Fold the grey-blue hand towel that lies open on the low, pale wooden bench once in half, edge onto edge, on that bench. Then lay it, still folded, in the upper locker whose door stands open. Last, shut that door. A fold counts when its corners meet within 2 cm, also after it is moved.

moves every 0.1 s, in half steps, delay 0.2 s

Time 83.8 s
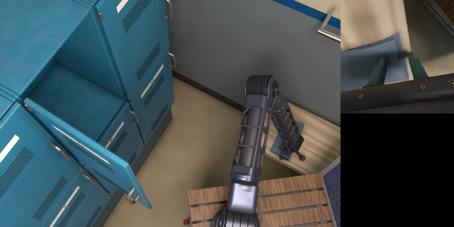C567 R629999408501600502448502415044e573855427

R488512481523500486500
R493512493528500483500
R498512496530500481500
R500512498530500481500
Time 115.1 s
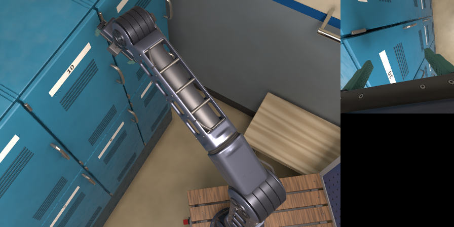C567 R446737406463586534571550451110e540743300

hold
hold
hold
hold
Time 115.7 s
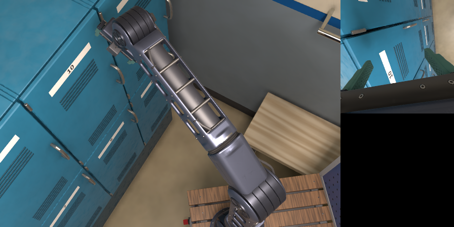C567 R446737406463586534571550451110e540743300

done
